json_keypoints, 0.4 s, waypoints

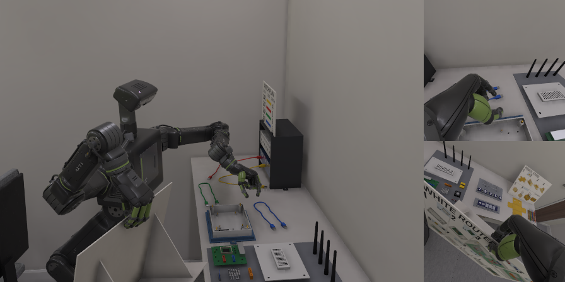R 321 -591 374, -27 1 -96, 96 0 -27, 0, tips 15 37 124, 20 49 125, 4 49 123, -12 46 121, -28 48 109. L 490 103 144, 31 -52 -79, -86 -52 1, 17, tips 16 -24 124, 15 -70 125, 6 -43 74, -10 -40 66, -21 -39 60. Base. Camera 789 -1472 905, -27 91 -32, 96 28 -2
{"right": {"points": [353.8, -591.6, 489.4, 311.5, -590.7, 376.7, 330.7, -590.7, 371.3], "thumb": [15.0, 36.5, 123.6], "index": [20.4, 49.3, 124.9], "middle": [4.0, 48.8, 123.4], "ring": [-12.2, 46.3, 121.5], "little": [-27.7, 47.9, 108.6]}, "left": {"points": [453.2, 166.1, 238.9, 474.3, 93.7, 143.7, 506.1, 112.9, 143.5], "thumb": [15.5, -24.5, 124.3], "index": [15.4, -69.9, 125.2], "middle": [6.3, -43.2, 73.9], "ring": [-9.6, -40.1, 66.0], "little": [-21.1, -39.2, 59.6]}, "base": [0.0, 0.0, 0.000]}

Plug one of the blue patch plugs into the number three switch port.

{"right": {"points": [354.0, -591.7, 490.0, 311.7, -590.8, 377.3, 331.0, -590.9, 371.8], "thumb": [13.0, 60.4, 112.7], "index": [19.3, 32.9, 116.8], "middle": [4.4, 46.3, 122.2], "ring": [-11.2, 42.2, 119.4], "little": [-28.1, 48.0, 108.7]}, "left": {"points": [560.9, 207.9, 153.4, 583.4, 135.1, 58.9, 614.9, 154.5, 58.7], "thumb": [15.4, -24.7, 124.3], "index": [15.3, -70.1, 125.6], "middle": [6.2, -43.4, 74.2], "ring": [-9.7, -40.3, 65.5], "little": [-20.8, -39.3, 59.7]}, "base": [-0.1, -0.1, 0.001]}
